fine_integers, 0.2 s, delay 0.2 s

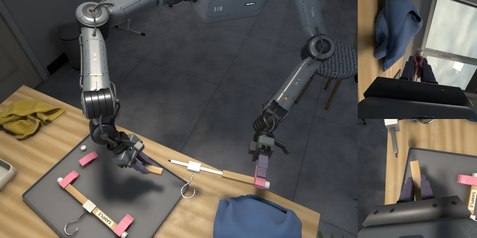R 582 -464 865, 25 44 -86, 87 -49 1, 21. L 707 -119 877, 88 -48 0, 1 3 100, 21. Camera 985 -420 1630, -59 11 -80, 23 97 -3
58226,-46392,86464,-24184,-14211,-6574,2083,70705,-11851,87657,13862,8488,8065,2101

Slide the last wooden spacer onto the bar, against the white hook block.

55289,-44690,88734,-24126,-14204,-6539,0,70747,-11785,87713,13804,8516,8038,0
